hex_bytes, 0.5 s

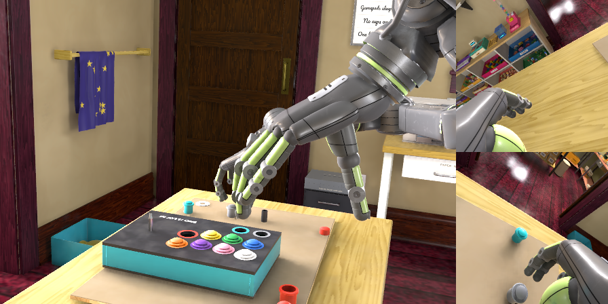R 33 403 1239, 0 100 -1, -87 0 49, 40, tips 15 19 124, 24 74 126, 7 75 125, -10 40 66, -21 39 60. L 85 168 502, 0 100 0, 100 0 -8, 96, tips 15 12 123, 21 -106 124, 4 -106 125, -13 -107 122, -28 -104 102. Base. Camera 461, 1 23 97, 100 -5 0

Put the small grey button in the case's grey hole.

81B7F680480080080095F800800800800800800800800800800800800800800800800800800800800800000800800800800800800800800800800800800800800800800800800
